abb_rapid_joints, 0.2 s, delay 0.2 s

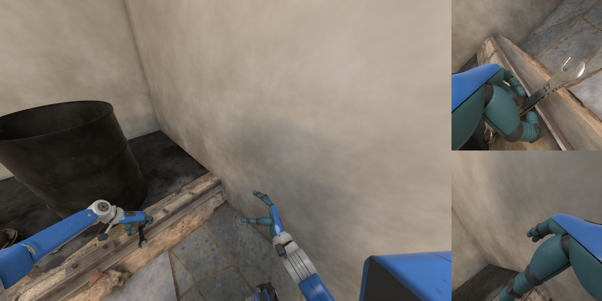R joints -26 18 -12 123 -11 -1 97, 468 -170 375, 67 73 -14, 74 -62 26, 96, tips 15 -12 123, 21 106 124, 4 106 125. L joints 42 52 -64 57 -62 48 106, 575 315 159, -8 1 -100, -45 89 5, 20, tips 17 -23 106, 17 -72 107, 6 -44 72. Torso joints 76. Base. Head -10 35. Camera 138 -15 884, 81 -14 -57, -18 -98 0
T_ROB_R: MoveAbsJ [-26.0,18.4,-12.0,122.8,-11.2,-0.9,96.5], vmax, fine, tool0;
T_ROB_R: g_MoveTo 96.0;
T_ROB_R: Set_thumb [15.0,-12.0,123.1];
T_ROB_R: Set_index [21.2,105.6,124.3];
T_ROB_R: Set_middle [4.0,106.3,125.3];
T_ROB_L: MoveAbsJ [41.6,52.3,-63.8,57.0,-62.2,48.3,105.5], vmax, fine, tool0;
T_ROB_L: g_MoveTo 19.9;
T_ROB_L: Set_thumb [17.0,-22.9,106.1];
T_ROB_L: Set_index [16.9,-72.1,107.4];
T_ROB_L: Set_middle [6.3,-43.6,71.7];
Set_torso [75.7];
Set_base [0.0,0.0,0.0];
Set_head [-10.1,35.0];

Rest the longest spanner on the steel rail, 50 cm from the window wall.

T_ROB_L: MoveAbsJ [42.3,59.1,-64.3,67.5,-63.5,46.9,111.0], vmax, fine, tool0;
T_ROB_L: g_MoveTo 18.1;
T_ROB_L: Set_thumb [17.0,-23.9,106.1];
T_ROB_L: Set_index [16.7,-70.3,107.4];
T_ROB_L: Set_middle [6.3,-43.2,73.2];
Set_base [0.1,-0.1,0.0];
Set_head [-10.1,35.1];
